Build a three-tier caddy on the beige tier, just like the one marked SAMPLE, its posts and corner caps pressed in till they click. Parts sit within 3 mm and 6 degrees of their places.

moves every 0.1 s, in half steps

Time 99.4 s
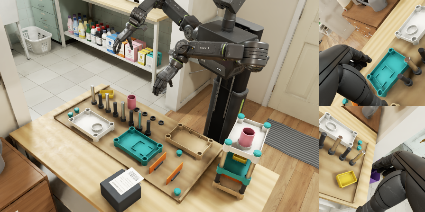C537 R458666601500600500421500439080t513490603i518589604m503590605r489590602l476588586e508618684 L510668511500600500579500561081t513510603i518411604m503410605r489410602l476412586e593608487

R504498501 L504500499
B501497500
B504491500
L499498502 B508482500
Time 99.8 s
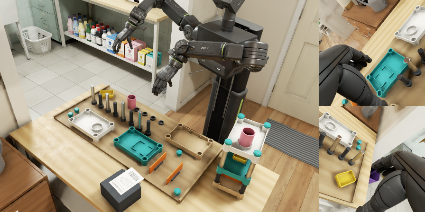C537 R457666601500600500421500439080t513490603i518589604m503590605r489590602l476588586e506618685 L509668512500600500579500561081t513510603i518411604m503410605r489410602l476412586e592608488

R497502503 B512472500
B515463499
B518456499
B521450499
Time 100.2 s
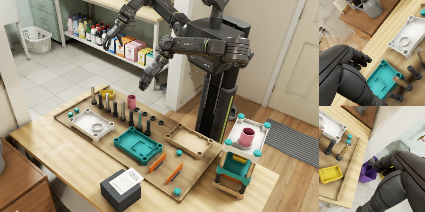C537 R441666611500600500421500439080t513490603i518589604m503590605r489590602l476588586e492618693 L492668522500600500579500561081t513510603i518411604m503410605r489410602l476412586e577608496

B523445500
B524441500
B525439500
B525438499
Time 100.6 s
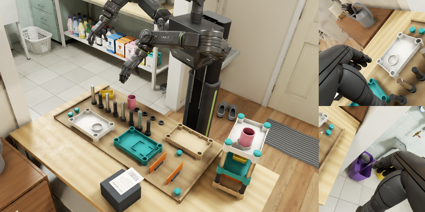C537 R417666625500600500421500439080t513490603i518589604m503590605r489590602l476588586e469618707 L468668536500600500579500561081t513510603i518411604m503410605r489410602l476412586e554608510

B525439499
B524442499
B523446499
B521451500
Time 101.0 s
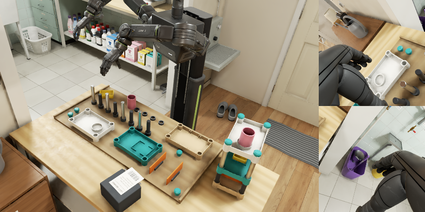C537 R393666639500600500421500439080t513490603i518589604m503590605r489590602l476588586e446618721 L444668550500600500579500561081t513510603i518411604m503410605r489410602l476412586e530608523

B518457500
B515464500
B511473499
L507498498 B507482499
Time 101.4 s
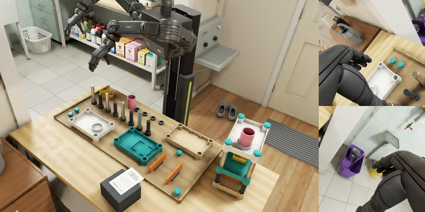C537 R380667647500600500420500439080t513490603i518589604m503590605r489590602l476588586e431618729 L430668558501600500580500561081t513510603i518411604m503410605r489410602l476412586e516608532

B503491500
hold
hold
R503498499
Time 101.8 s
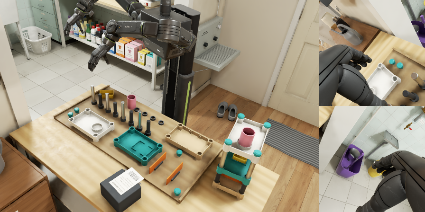C537 R380666647500600500421500439080t513490603i518589604m503590605r489590602l476588586e429618731 L431668557500600500579500561081t513510603i518411604m503410605r489410602l476412586e514608533

hold
hold
hold
hold
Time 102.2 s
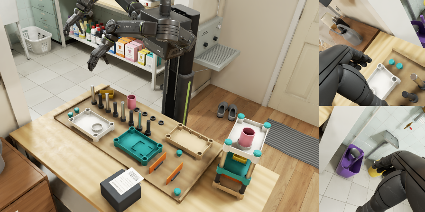C537 R379666648500600500421500439080t513490603i518589604m503590605r489590602l476588586e429618731 L430668558500600500579500561081t513510603i518411604m503410605r489410602l476412586e513608533

hold
hold
hold
hold
hold
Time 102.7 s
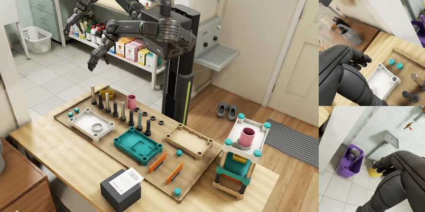C537 R379666647500600500421500439080t513490603i518589604m503590605r489590602l476588586e429618731 L430668558500600500579500561081t513510603i518411604m503410605r489410602l476412586e513608533

Lr500503501
Li501500500m501500500r500520500l501510505
Li502500500r501549484l504536503
Lm502500500r502550462l506553484
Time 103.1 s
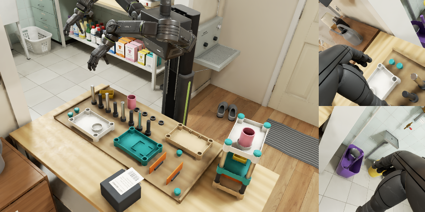C537 R379666647500600500421500439080t513490603i518589604m503590605r489590602l476588586e429618731 L430668558500600500579500561081t513510603i519411604m504410605r490435601l478426592e513608533

Lr502532458l505542462
Ll502518463
hold
Ll500500495
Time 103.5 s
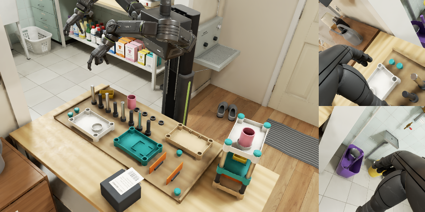C537 R379666647500600500421500439080t513490603i518589604m503590605r489590602l476588586e429618731 L430668558500600500579500561081t513511603i520411604m505410605r492467560l482468553e513608533

R500492500500498500500 L501498498t500497501i500507501m500504500r500499496l500499497
R488474498500492500500 L492498491500502500500t500491501i500512501m500510500
R471456499500482500500 L480506483500504500500t500489501i500514501m500512500
R453440497500470500500 L463526471500508500500t500489500i500512500m500512500r500500499
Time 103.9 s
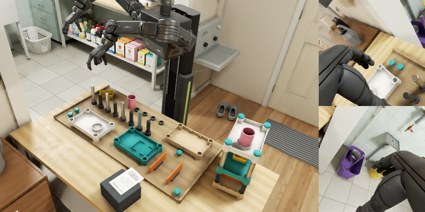C537 R377663647500600500423500436080t513490603i518589604m503590605r489590602l476588586e428617730 L428668557501600500580500560069t513503605i520423606m505419605r492466556l482467550e512609533

R442438497499466502500 L451546462500510500500t500489500i500504500m500510500
R451450494499470502500 L448560459499512502500t500495500i500503500m500505500
R466468488499476502500e463534479 L450564460499512502500t500497500i500501500m500501500
R480482497e460568493 L452566461499512502500t500486499i500508499m500506499r500500499l500500499
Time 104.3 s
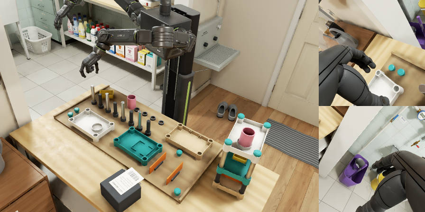C537 R367654646500600500437500422080t513490603i518589604m503590605r489590602l476588586e425616725 L419677550501600500584499554053t513494605i520429606m505428605r492466556l482467550e507616532

R489492507e471560499 L446574459499512502500t500498500i500501500m500501500r500501500l500501500
L441584457499512502500t501485499i500507500m500508499r500500499l501500499
L439590454499512502500t500505500i500497500m500499500r500500501l501500501e450566511
L440592452499512502500e451570515
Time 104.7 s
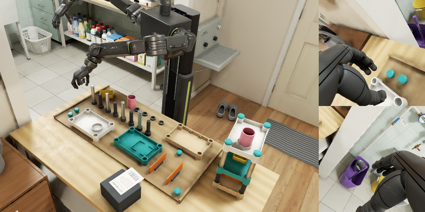C537 R365653647500600500439500421080t513490603i518589604m503590605r489590602l476588586e421624726 L408692543501600500588499548037t513483604i520434605m505433605r492466555l482467549e500626533

L442594453499512502500l500500501e449574521
L443596456499512502500e447582526
L446594459499512502500r500500499e449586531
L455584464499510504500e456582531
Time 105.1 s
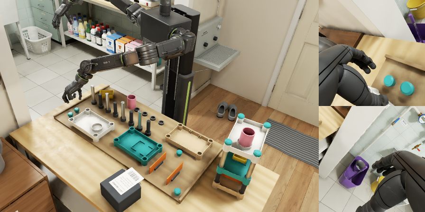C537 R366653647500600500439500421080t513490603i518589604m503590605r489590602l476588586e421624726 L398708535501600500591499541048t513491604i520430605m505430605r492466556l482467550e491640537

L468568475499508504500e464566530
L482548483
hold
hold
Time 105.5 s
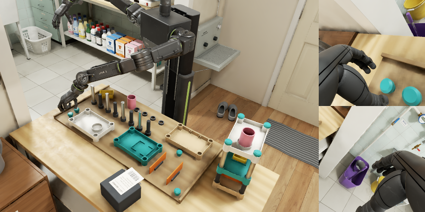C537 R366653647500600500439500421080t513490603i518589604m503590605r489590602l476588586e421624726 L393718531500600500593500538049t513491604i520430605m505430605r492466555l482467550e486649541

L503500499
hold
hold
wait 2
R506496500 L506498500
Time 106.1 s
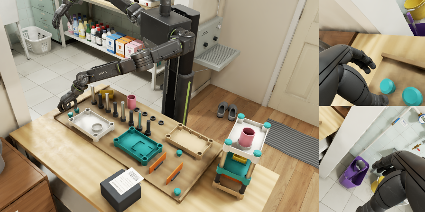C537 R366653647500600500439500421080t513490603i518589604m503590605r489590602l476588586e421624726 L393718531500600500593500538049t513491604i520430605m505430605r492466555l482467550e486649541

R507494498 L506496500
hold
hold
hold
L504510501t500498500i500502500m500501500
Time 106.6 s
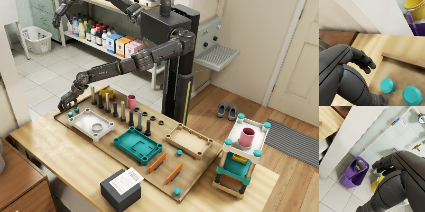C537 R366653646500600500439500421080t513490603i518589604m503590605r489590602l476588586e421624726 L393718531500600500593500538049t513491604i520430605m505430605r492466555l482467550e486649541

L504520501t500494500i500505500m500505500
L504530501i500505500
L504532501t500495500i500505500m500504500
L503530503t500496500i500505500m500504500
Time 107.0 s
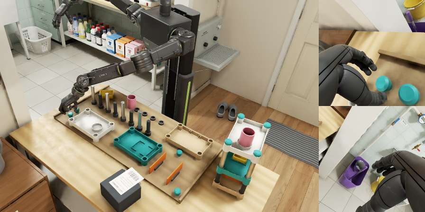C537 R366653646500600500439500421080t513490603i518589604m503590605r489590602l476588586e421624726 L393723531500600500593500538038t513486604i520435605m505435605r492466555l482467550e486652541

L504522501t500496500i500505500m500504500
L502512501t500496500i500505500m500504500
L504504501t500496500i500504500m500504500
Lt500496500i500504500m500504500
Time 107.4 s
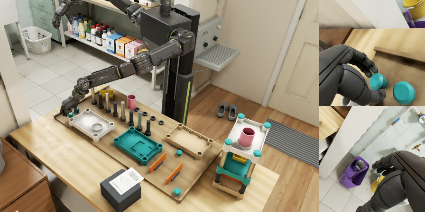C537 R366653646500600500439500421080t513490603i518589604m503590605r489590602l476588586e421624726 L393726531500600500593500538028t513482604i520441605m505440605r492466555l482467550e485654542

Lt500496500i500504500m500504500
Lt500496500i500504500m500504500
Lt500501500i501500500m500504500
Li500499500m500502500
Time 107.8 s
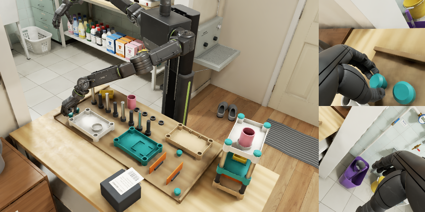C537 R366653646500600500439500421080t513490603i518589604m503590605r489590602l476588586e421624726 L393726531500600500593500538023t513480605i520444606m505444605r492466555l482467550e485654542

L504496499t500494499i500503500m500501500
L504482499t500488498i499505499m500502499r500500498l500500498
L506464496t500491498m500501499
L510448484t501492498m500503498r500500497
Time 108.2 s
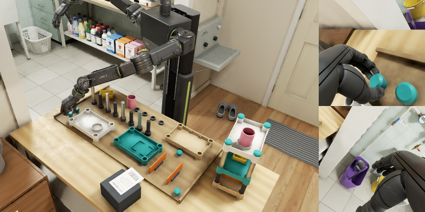C537 R366653646500600500439500421080t513490603i518589604m503590605r489590602l476588586e421624726 L393724531500600500593500538022t512478605i520444606m505443605r492466554l482467549e486652541

L515442467l501500498
L524446449t501492498i499505499m500504499r500500498
L528456436r500500498l501500498
L527472439t501491498r500500498l500500498e517490482
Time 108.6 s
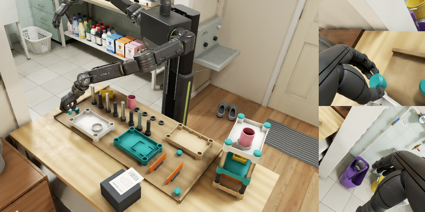C537 R366653647500600500439500421080t513490603i518589604m503590605r489590602l476588586e421624726 L396714523500600500593500538022t513478604i520444606m505444605r492467551l483467547e490648537

L522488453r500500498e512498489
L513498473r500500498l500500498
L508500488r500499498
R504498501 Ll500499498
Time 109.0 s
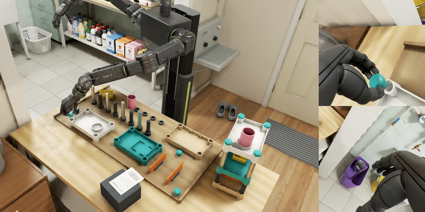C537 R366653646500600500439500421080t513490603i518589604m503590605r489590602l476588586e421624726 L399713517500600500593500538022t513478604i520444606m505444605r492466549l482467544e492648535

Lt501490498
Li500506498m500504498r500499499
L504500501l500499499
L504508501501500503500i499506498m499505498
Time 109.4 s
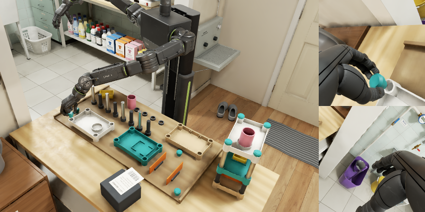C537 R366653647500600500439500421080t513490603i518589604m503590605r489590602l476588586e421624726 L399713517500600500593500538021t513478604i520444605m506444604r492465548l482465543e492648535

L503518503505500504500t502489497r499499499
L503522503
L502520501t502488497m500504499
L502518501499500502500r500499500
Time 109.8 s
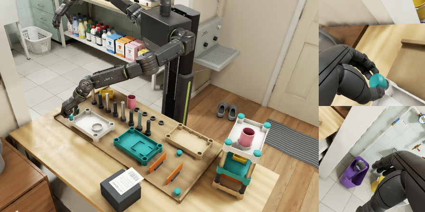C537 R366653647500600500439500421080t513490603i518589604m503590605r489590602l476588586e421624726 L398717517498600502593501538021t513478604i520444605m505444605r491464547l482465542e492650535

L504518501t501489497
L504518501
L504516501
L504510499
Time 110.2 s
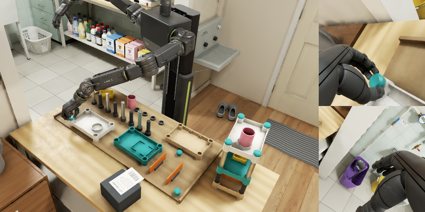C537 R366653647500600500439500421080t513490603i518589604m503590605r489590602l476588586e421624726 L398720517498600502593501538021t513478604i520444605m505444605r491464547l482465542e492652536

L504504499
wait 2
L504500501t502478492i499512496m500510496r500501501l500500501
L504502501t504465483i498519493m500517492
L504506501t505459477i497523491m499520490
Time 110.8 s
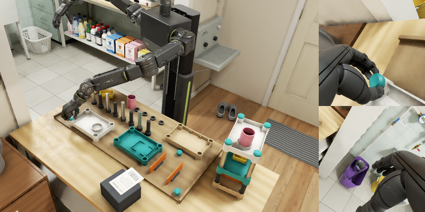C537 R366653647500600500439500421080t513490603i518589604m503590605r489590602l476588586e421624726 L398721517498600501592501538020t513477604i521444605m505444604r492464548l481465543e492653536

L504510501m499521490r500499499
L504516501i495523491
L503520499i494522490
L503524499i493522490
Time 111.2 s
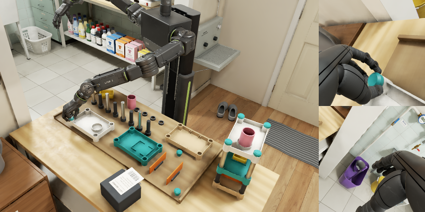C537 R367652647500600500439500421080t513490603i518589604m503590605r489590602l476588586e421624726 L399722518497600501592502538013t513474603i526449604m499447604r492464547l481465543e491654536

L501526498
L501528498i490515493m505517491l500500499
L503530499
L503530499
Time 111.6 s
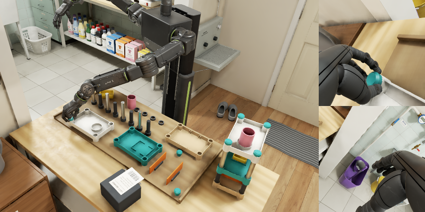C537 R367652647500600500439500421080t513490603i518589604m503590605r489590602l476588586e421624725 L398722518497600501592502538014t512472602i524447605m498445604r492464547l481465543e491655537

Li493520491
hold
hold
L501514496t503480492i496511497m505512496
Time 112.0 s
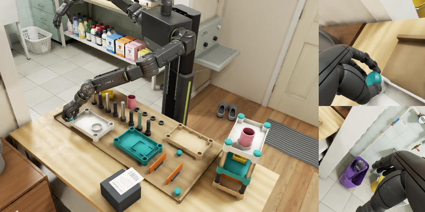C537 R367652647500600500439499421080t513490603i518589604m503590605r489590602l476588586e421624725 L399722518497600501592503538014t512472602i523446605m498444604r492464547l481465542e491655537

L501504496t500499500i500501500m500501500
L501502496t500501500i500499500m500499500
L503502499t500501500i500499500m499499500
Lt500501500i499498500m499498500
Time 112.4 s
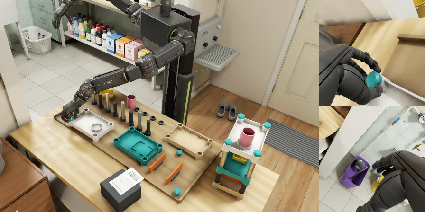C537 R366653646500600500439500421080t513490603i518589604m503590605r489590602l476588586e421624725 L398722517498600501593502538019t512475603i524444605m498443604r492464547l481465542e491654536

L506496502t500502500i499497500m500497500
L506482502t500511501i499491500m501490501r500500503l500500502
L505468504t500517502i497485500m506482501r500501504l500501503
L504462512t500514501i497488500m505486501r500502506l501502505e499470496
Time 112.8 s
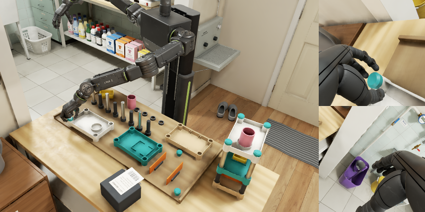C537 R366653647500600500439500421080t513490603i518589604m503590605r489590602l476588586e421624726 L398720517498600501592501538038t512484604i523435605m499432605r492464549l481465544e492653536

L504466527i497495500m505495500r500501503l501501503
L505476554m503503500l501502503
L505486580499500497500m502504500r500500502l501501502
L508496596
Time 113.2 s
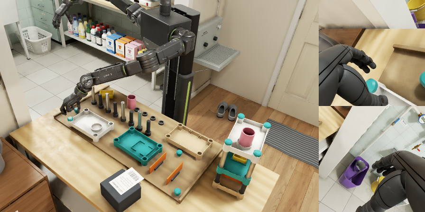C537 R366653647500600500439500421080t513490603i518589604m503590605r489590602l476588586e421624726 L399716525498600501592501538050t512492604i520430605m505428605r492465553l482468548e493646535

L505504597499500497500l500500501
L507514578499500497500r500500501
L505516554r500501501l500499501
L505514529
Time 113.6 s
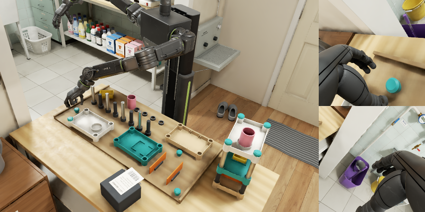C537 R366653647500600500439500421080t513490603i518589604m503590605r489590602l476588586e421624726 L399717540500600500592500538050t512492604i520430605m505429605r492466555l482468549e490644537

hold
hold
hold
hold
L502508501t501494500i500505500m500505500
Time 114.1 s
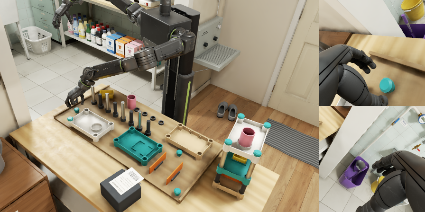C537 R366653647500600500439500421080t513490603i518589604m503590605r489590602l476588586e421624726 L399718541500600500592500538050t512492604i520430605m505429605r492466555l482467550e490645537

L502520501500502500500
L500530500i500505500m500505500e488518511
L503532499t500496500i500505500m500505500
L503528499t500496500i500505500m500505500
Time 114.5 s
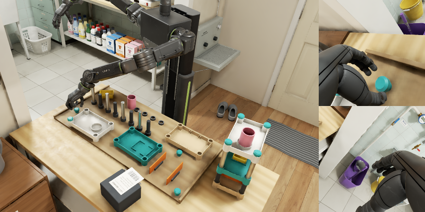C537 R366653647500600500439500421080t513490603i518589604m503590605r489590602l476588586e421624726 L399723541500600500593500537038t513486604i520436605m505435605r492466555l482467550e489647538

L504522501i500505500m501505500
L504512501t500497500i500505500m501505500
Lt500497500i500505500m500505500
Lt500497500i500505500m500505500
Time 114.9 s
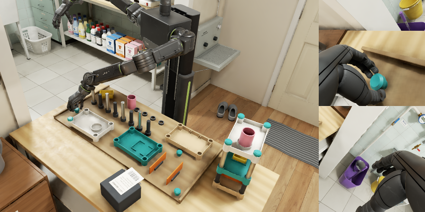C537 R366653647500600500439500421080t513490603i518589604m503590605r489590602l476588586e421624726 L399726541500600500593500537027t513482604i520442605m506442605r492466555l482467550e488649539

Lt500496500i500505500m500505500
Li500505500m500505500
Lt500501500i500501500m500501500
Lt500495499i499503499m500502499
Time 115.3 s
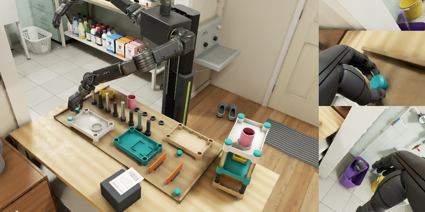C537 R366653647500600500439500421080t513490603i518589604m503590605r489590602l476588586e421624726 L399726541500600500593500537023t513482605i520445606m505446606r492466555l482467550e488649539

L503496499t501490498i499504498m500503498r500500498l500500498
L504482499t501487497i499506498m500505498
L507464498r500500497l501500498
L520450496t501488497m499505498l501499498
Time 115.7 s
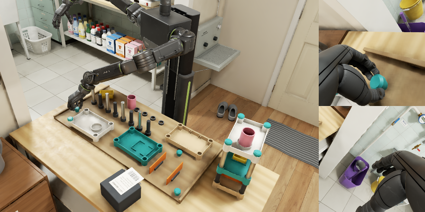C537 R366653647500600500439500421080t513490603i518589604m503590605r489590602l476588586e421624726 L399723541500600500593500537021t513480604i520446605m506446605r492466553l482467548e489647538

L537442491m499506498r500500498
L558446486r500500498l500500498e546450465
L567456483e553456463
L565474484i499507498r500500498l500500498
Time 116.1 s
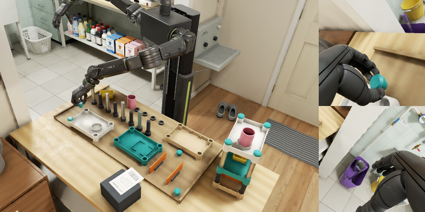C537 R366653647500600500439500421080t513490603i518589604m503590605r489590602l476588586e421624726 L407714539499600500593501537021t513480604i520446605m505446605r492466551l482467546e497639532

L551490488
L530500493m500505498r500500498l500499498
L514502496
hold
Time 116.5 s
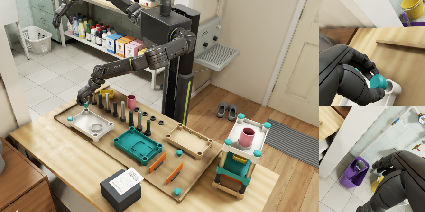C537 R366653647500600500439500421080t513490603i518589604m503590605r489590602l476588586e421624726 L413713538500600500593500537021t513480604i520446605m505446605r492466549l482466544e502638529

Lr500499499l500499499
hold
L504500501500498500500
L502508501
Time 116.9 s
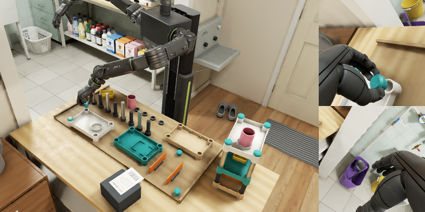C537 R366653647500600500439500421080t513490603i518589604m503590605r489590602l476588586e421624726 L413713538500600500593500538021t513480604i520446605m505446605r492465548l482465543e502638529

L499516502r499499499
L500520500
L500520500
L502520501
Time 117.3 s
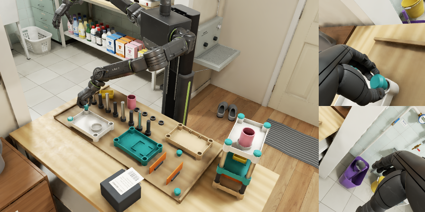C537 R366653647500600500439500421080t513490603i518589604m503590605r489590602l476588586e421624726 L413717538500600500592500538021t513480604i520446605m505446605r491465547l482465543e501640529

L502518501
L503518499
L504518499
hold
